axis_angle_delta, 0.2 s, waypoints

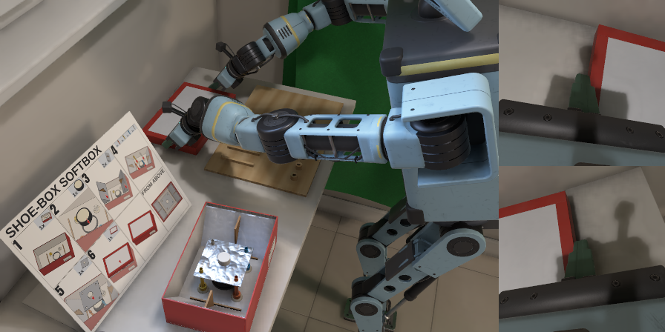R 666 -320 23, 67 -11 -74, -15 -99 0, 0. L 711 -17 25, 66 -9 -75, -15 -99 -1, 0. Base. Camera 201 1047 1027, 17 -71 -69, -97 -24 0

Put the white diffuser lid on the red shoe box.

right position: -0.1 0.4 0.0; rotation: 0.66 0.12 0.74 0.4; gripper: 0.0
left position: -0.1 -0.3 0.0; rotation: -0.76 -0.05 -0.65 0.3
base: 0.0 0.0 0.0
